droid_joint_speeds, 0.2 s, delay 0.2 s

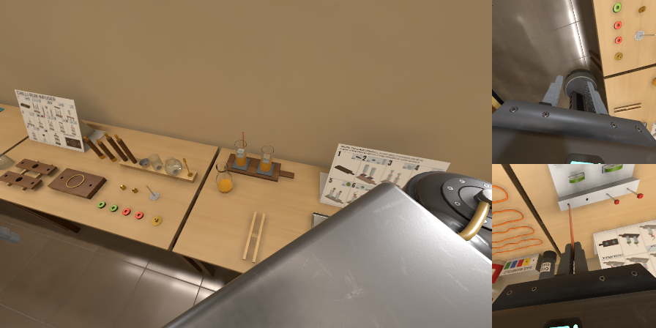R joints 82 139 -135 70 -22 25 81, -171 -791 233, 24 -24 -94, 71 70 0, 5. L joints 113 50 -120 103 -75 11 -24, 505 394 383, 0 0 -100, 26 -96 0, 42. Torso joints 926. Base. Head -30 51. Camera 115 -38 836, 54 -31 -78, -50 -87 0

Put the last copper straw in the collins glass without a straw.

[-0.17, 0.00, 0.31, 0.76, -0.11, -0.59, 0.29, 1.00, 0.00, 0.02, 0.00, 0.00, 0.00, 0.00, -0.02, 0.62, 0.000, 0.000, 0.000, 0.00, 0.00, 0.00]
